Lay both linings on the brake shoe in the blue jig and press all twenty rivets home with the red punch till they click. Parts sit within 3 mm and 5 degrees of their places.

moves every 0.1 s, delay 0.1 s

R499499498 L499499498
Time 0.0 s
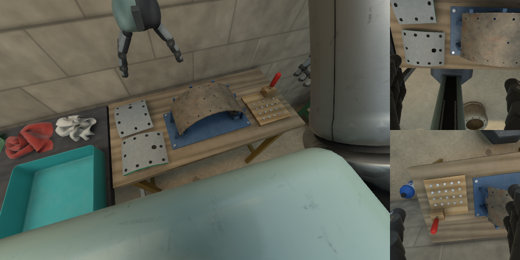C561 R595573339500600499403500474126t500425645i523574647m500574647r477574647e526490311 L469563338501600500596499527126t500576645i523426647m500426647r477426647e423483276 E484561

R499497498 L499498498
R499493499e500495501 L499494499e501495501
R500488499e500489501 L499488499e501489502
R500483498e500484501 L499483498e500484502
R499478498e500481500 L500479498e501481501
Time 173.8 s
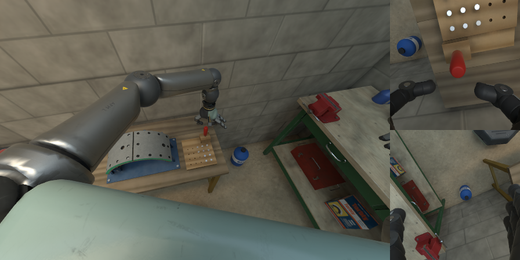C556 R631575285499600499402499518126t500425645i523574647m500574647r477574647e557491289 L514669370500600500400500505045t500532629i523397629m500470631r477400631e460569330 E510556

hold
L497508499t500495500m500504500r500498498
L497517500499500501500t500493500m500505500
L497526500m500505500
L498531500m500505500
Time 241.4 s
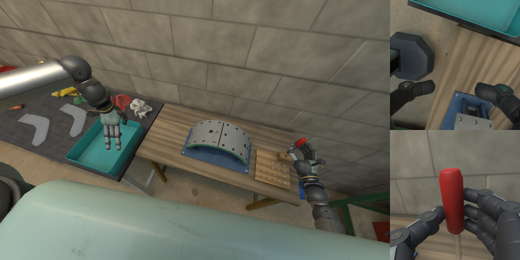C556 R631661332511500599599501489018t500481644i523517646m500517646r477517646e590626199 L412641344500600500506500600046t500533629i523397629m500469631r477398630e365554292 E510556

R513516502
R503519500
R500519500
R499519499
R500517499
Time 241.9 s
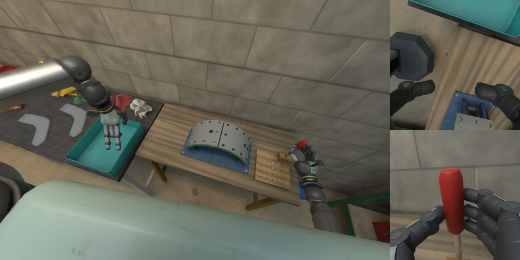C556 R635671333513499599599500487018t500481644i523517646m500517646r477517646e590628206 L412641344500600500506500600046t500533629i523397629m500469631r477398630e366554292 E510556

R500510499
R500502499
hold
hold
hold
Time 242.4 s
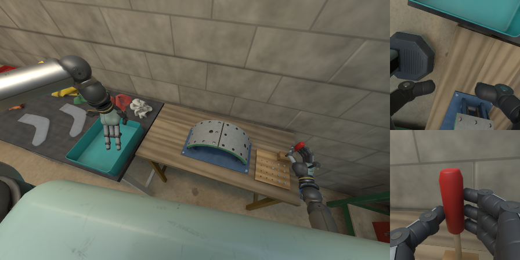C556 R635674333513500599599500487018t500481644i523517646m500517646r477517646e590629207 L412641344500600500506500600046t500533629i523397629m500469631r477398630e366554292 E510556

hold
R500498498
hold
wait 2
R500501499
R500503499
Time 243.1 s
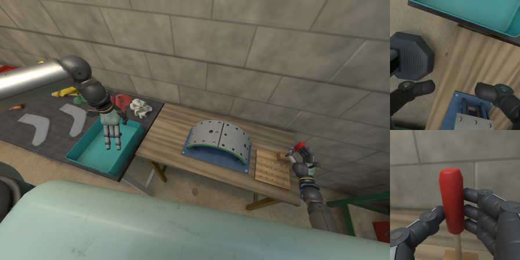C556 R635673333513500599599500487018t500481644i523517646m500517646r477517646e590629207 L412641344500600500506500600046t500533629i523397629m500469631r477398630e366554292 E510556

R500504499
R500504498
R500505498
R500505499
R500505499
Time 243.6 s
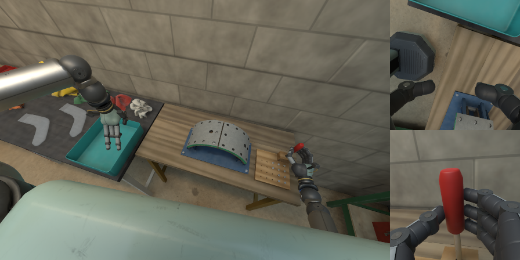C556 R635676333513500599599500487018t500481644i523517646m500517646r477517646e590629208 L412641344500600500506500600046t500533629i523397629m500469631r477398630e366554292 E510556

R500505499
R500504499
R500504499
R500505499
R500505499
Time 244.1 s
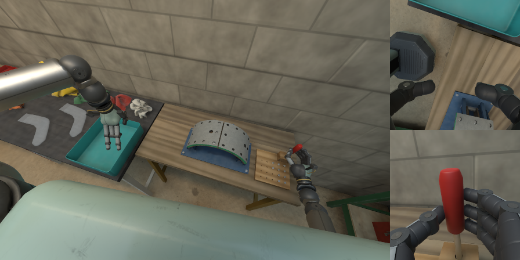C556 R635679333513499599599500487018t500481644i523517646m500517646r477517646e590630210 L412641344500600500506500600046t500533629i523397629m500469631r477398630e366554292 E510556

R500505499
R500505499
R500504499
R500505499
R500505499
